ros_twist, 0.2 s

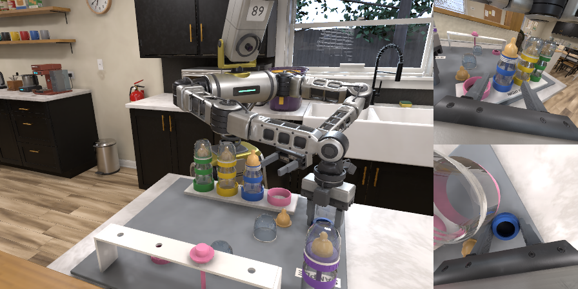R 601 -79 23, 0 1 -100, 93 38 0, 55. L 382 -75 94, 14 -98 -17, -99 -14 0, 68. Base. Camera 1025 -578 450, -85 42 -33, 45 90 -2

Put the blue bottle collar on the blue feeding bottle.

right_twist: {linear: {x: 0.000, y: 0.002, z: 0.000}, angular: {x: 0.00, y: 0.00, z: 0.00}}
right_gripper: {position: 0.047}
left_twist: {linear: {x: 0.000, y: 0.000, z: 0.000}, angular: {x: 0.00, y: 0.00, z: 0.00}}
left_gripper: {position: 0.068}
cmd_vel: {linear: {x: 0.000, y: 0.000}, angular: {z: 0.00}}
